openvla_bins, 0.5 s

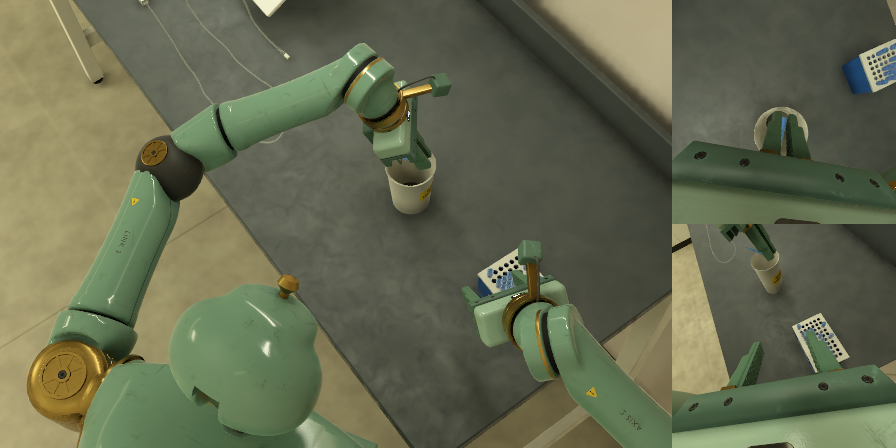R 209 84 1241, -17 -23 96, 95 -31 9, 60. L 130 -100 1410, 46 45 76, -7 88 -48, 8. Camera 1311, -8 -48 -87

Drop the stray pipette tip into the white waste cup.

128 128 128 128 128 128 139 128 128 128 128 128 128 70
